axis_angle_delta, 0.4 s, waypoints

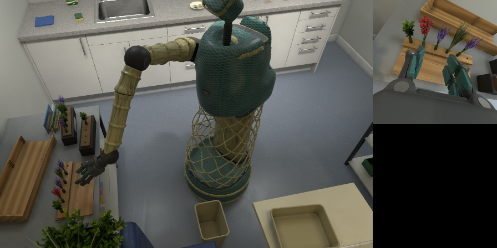R 965 -172 162, 61 -46 -65, -60 -80 0, 53. Base. Camera 1157 790 1463, -47 -47 -74, -69 72 -2

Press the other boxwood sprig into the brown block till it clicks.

position: 9.9 6.1 -5.1; rotation: 0.09 -0.72 0.69 0.5
